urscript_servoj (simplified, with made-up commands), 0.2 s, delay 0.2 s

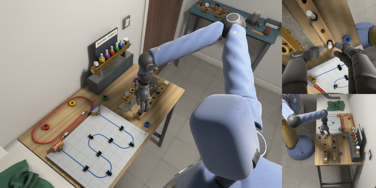R joints 116 50 -127 124 -67 4 0, 619 -303 102, -1 -1 -100, -94 34 0, 33, tips 0 -28 177, 15 27 178, -15 27 178. Torso joints 736. Camera 85 301 1118, 45 -49 -75, -67 -74 9
servoj([2.0168, 0.8667, -2.2217, 2.1619, -1.1764, 0.0721, -0.0058])
rq_move(200)
set_thumb([0.000, -0.028, 0.177])
set_index([0.015, 0.027, 0.178])
set_middle([-0.015, 0.027, 0.178])
set_torso([0.736])

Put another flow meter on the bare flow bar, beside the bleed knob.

servoj([1.9229, 0.8786, -2.1832, 2.1427, -1.1796, 0.0094, -0.0234])
rq_move(201)
